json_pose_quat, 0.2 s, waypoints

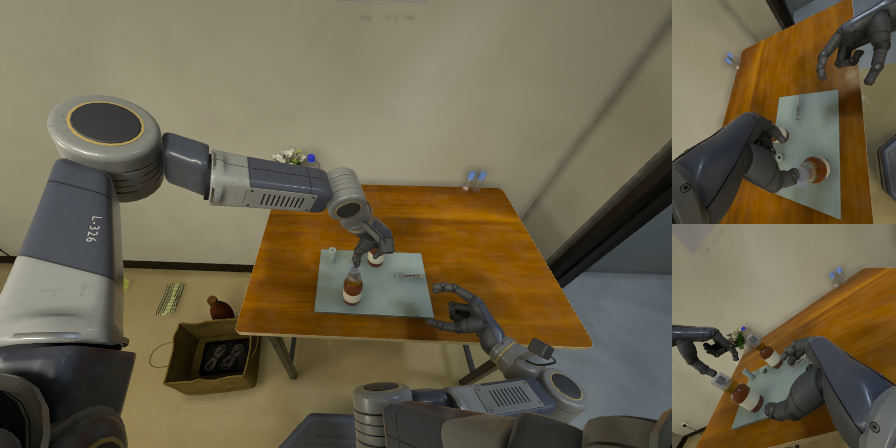R 387 -216 127, 34 90 -26, 93 -36 0, 70, tips 15 4 125, 24 89 125, 6 89 125, -10 41 66, -21 39 60. L 475 -58 175, -10 19 -98, -56 80 22, 28, tips 16 -19 125, 15 -79 126, 6 -44 74, -10 -40 66, -21 -39 60. Base. Camera 112 2 693, 67 2 -74, 3 -100 0
{"right": {"position": [0.387, -0.216, 0.127], "rotation": [0.345, -0.654, -0.450, -0.500], "gripper": 0.070, "thumb": [0.015, 0.004, 0.125], "index": [0.024, 0.089, 0.125], "middle": [0.006, 0.089, 0.125], "ring": [-0.010, 0.041, 0.066], "little": [-0.021, 0.039, 0.060]}, "left": {"position": [0.475, -0.058, 0.175], "rotation": [0.021, 0.299, -0.948, -0.109], "gripper": 0.028, "thumb": [0.016, -0.019, 0.125], "index": [0.015, -0.079, 0.126], "middle": [0.006, -0.044, 0.074], "ring": [-0.010, -0.040, 0.066], "little": [-0.021, -0.039, 0.060]}, "base": [0.000, 0.000, 0.000]}

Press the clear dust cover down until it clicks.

{"right": {"position": [0.387, -0.216, 0.128], "thumb": [0.015, 0.005, 0.125], "ring": [-0.010, 0.041, 0.065], "little": [-0.021, 0.039, 0.059]}, "left": {"position": [0.475, -0.048, 0.205], "rotation": [0.016, 0.300, -0.949, -0.099], "gripper": 0.043, "thumb": [0.016, -0.007, 0.125], "index": [0.015, -0.089, 0.126], "ring": [-0.010, -0.041, 0.065]}, "base": [0.001, 0.001, -0.001]}
